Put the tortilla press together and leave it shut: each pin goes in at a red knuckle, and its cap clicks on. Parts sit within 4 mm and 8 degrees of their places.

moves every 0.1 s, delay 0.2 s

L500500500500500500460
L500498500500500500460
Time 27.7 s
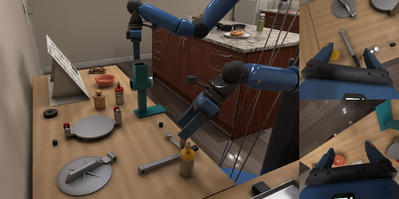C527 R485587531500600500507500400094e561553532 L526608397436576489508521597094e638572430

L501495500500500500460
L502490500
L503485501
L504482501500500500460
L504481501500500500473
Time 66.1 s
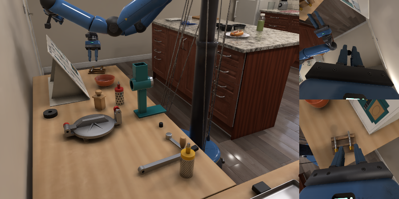C527 R407620622503582443400500494032e485569657 L374552590484550585412453511016e458553546

hold
R499504501
R498509502
R498515502
R498519501
R499519499
R500516498
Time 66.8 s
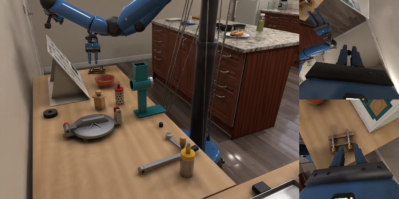C527 R406626622503582443400500494032e484568657 L374552590484550585412453511016e458553546

R500510498500500499500
R500505499
R500502500
hold
hold
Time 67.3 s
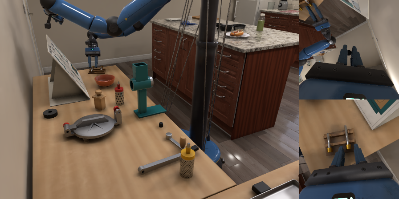C527 R406632622504582443400501494032e481566657 L374552590484550585412453511016e458553546

hold
hold
R500500500500500500468
hold
hold
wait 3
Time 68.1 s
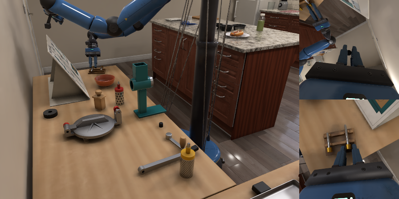C527 R406632622504582443400501494016e481566657 L374552590484550585412453511016e458553546

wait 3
R501499500
hold
hold
R501495500
R501489500500500501500
R502482500499500502500
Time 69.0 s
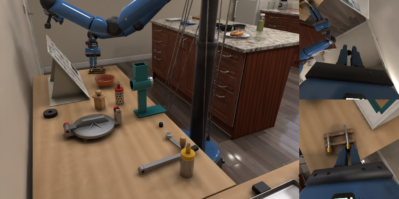C527 R406632622504582443400501494015e481566657 L374552590484550585412453511016e458553546

R505477499499500504500
R509476499498500507500
R514476497497500511500
R517476497497500513500
R518477496496500514500
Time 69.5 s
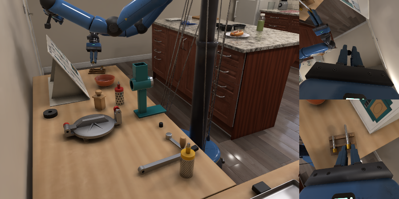C527 R407624622500582442400496494015e489572657 L374552590484550585412453511016e458553546

R517479496496500514500
R515481497497500513500
R511486498497499509500
R507491499498499506500
R503496499
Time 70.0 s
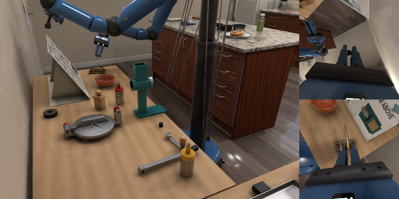C527 R417611620478575437405468496015e508583658 L374552590484550585412453511016e458553546

hold
hold
hold
hold
B500507506
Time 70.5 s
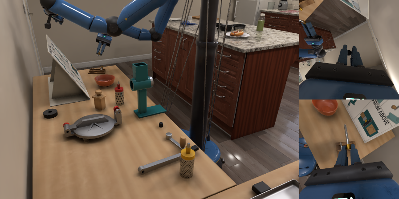C527 R418608620475572436407463496015e511585658 L374552590484550585412453511016e458553546

B499518516
B498530526
B497540535
B497548542
R501499495 B496551545
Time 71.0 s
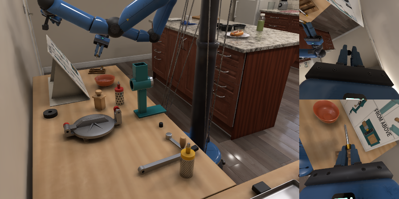C527 R417608608477572434407463492015e508585649 L375552578480551584412453507016e460553534

B496550545
B496547542
B497540536
B498531528
B499519518
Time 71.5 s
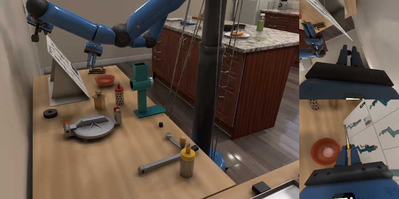C527 R419608552489573432410464475015e502585613 L383552513465550579412453491016e473553492

B500509509
B502510509
B505522519
B507536531
B509547541
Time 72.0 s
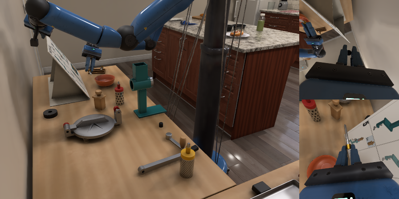C527 R422608537493572431412463470015e500585598 L387552496461550577413453486016e480553476

B510555548
B511558550
B510554547
B508546541
B506534532
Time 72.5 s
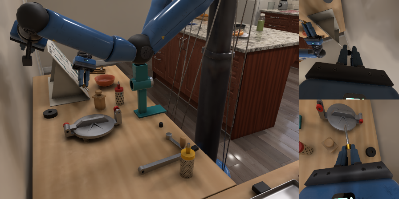C527 R428609481505573432418464455015e495585562 L401553435448550570416453471016e494553438

B504520520
hold
hold
hold
hold
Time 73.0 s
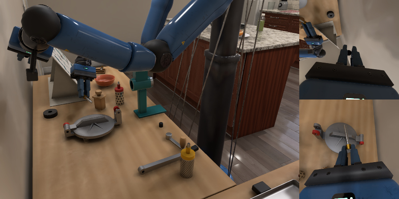C527 R435608459511573432422464449015e495585539 L412552411442550565419453464016e506553416

hold
hold
R495503497500501501500 L502506499
R487508497500503502500 L502514502
R476514495500506504500 L503526505
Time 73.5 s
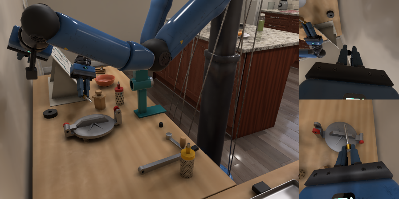C527 R434608460511572432422463449015e495585540 L411552412443550565419453465016e506553416

R468519493500508506500 L505536506
R465523492500509506500 L506543505500499500500
R466522493500509506500 L507546503
R475517496500508506500 L508547504
R484510498500505504500 L508547505
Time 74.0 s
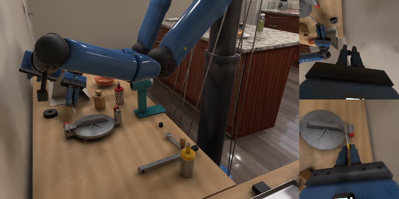C527 R419618456496573431420457459015e490582537 L414571414442550564419453464016e511560420

R492505500500503502500 L508547506
L507546505
L506544504499499500500
L506540504
L505529503
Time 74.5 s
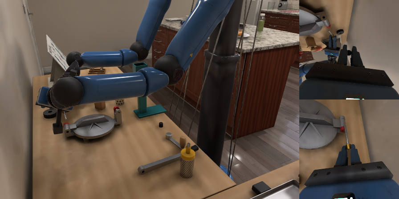C527 R413622455488572432419453464015e488581536 L418597417442550564419453464016e517568424

L503518502
L501508501
hold
hold
hold
